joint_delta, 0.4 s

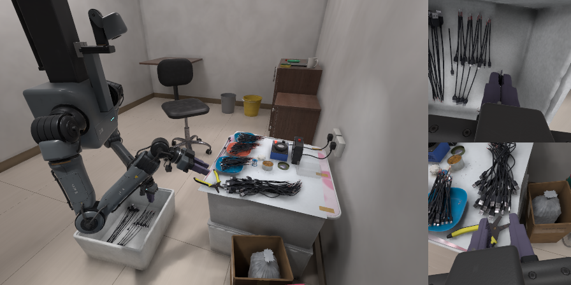R joints 5 17 -15 132 6 -79 16, 535 -209 629, 83 0 -55, 1 -100 0, 28. L joints -20 12 -44 100 20 -76 95, 193 55 211, -1 -3 -100, 94 -34 0, 6. Torso joints 9. Base. Camera 520 -887 1144, 7 87 -49, 100 -8 -1

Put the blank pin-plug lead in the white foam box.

R500499501499500501499500 L522416575276428662472494 B500500500
